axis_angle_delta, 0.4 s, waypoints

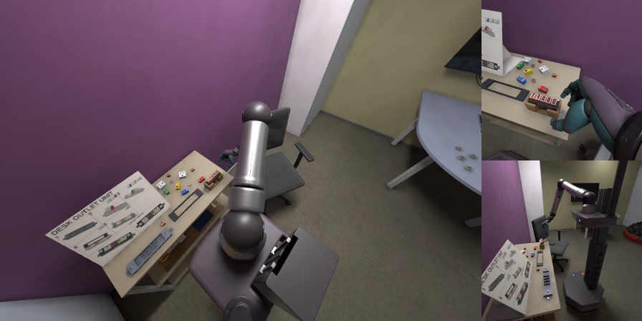R 445 -289 950, 0 52 -85, 100 0 0, 33, tips 15 14 124, 15 80 126, 6 43 74, -10 41 66, -21 39 60. Base. Camera -10 94 1775, 39 -46 -80, -77 -64 0

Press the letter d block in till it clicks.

position: -1.2 -1.7 2.8; rotation: -0.10 0.92 0.37 0.6; gripper: 3.3; thumb: 0.0 0.0 0.0; index: 0.0 0.0 0.0; middle: 0.0 0.0 0.0; ring: 0.0 0.0 0.0; little: 0.1 0.0 -0.1
base: 0.0 0.1 0.0
